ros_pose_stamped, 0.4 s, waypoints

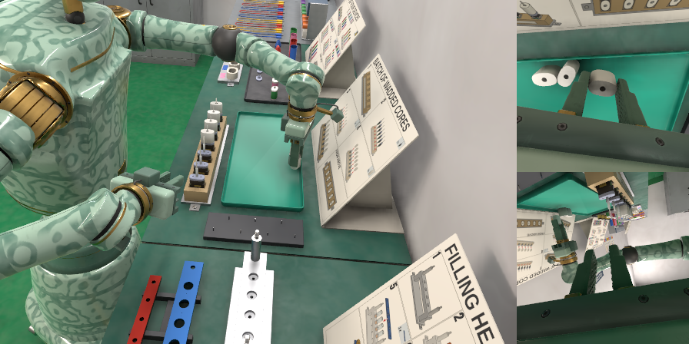R 359 -242 166, 26 91 -33, -96 28 1, 18. L 616 15 65, 1 0 -100, -27 -96 0, 34. Base. Camera 540 -873 678, -2 80 -60, 100 6 5
right_pose: {position: {x: 0.3595, y: -0.2425, z: 0.1665}, orientation: {x: -0.488, y: 0.652, z: 0.351, w: 0.462}}
right_gripper: {position: 0.0180}
left_pose: {position: {x: 0.6158, y: 0.0146, z: 0.0651}, orientation: {x: 0.990, y: -0.138, z: 0.005, w: 0.001}}
left_gripper: {position: 0.0341}
base: {forward: 0.0000, left: 0.0000, turn_left: 0.000}

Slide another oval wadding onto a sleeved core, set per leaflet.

right_pose: {position: {x: 0.3593, y: -0.2425, z: 0.1665}, orientation: {x: -0.489, y: 0.652, z: 0.351, w: 0.462}}
left_pose: {position: {x: 0.5814, y: 0.0145, z: 0.1430}, orientation: {x: 0.974, y: -0.228, z: 0.002, w: 0.000}}
left_gripper: {position: 0.0340}
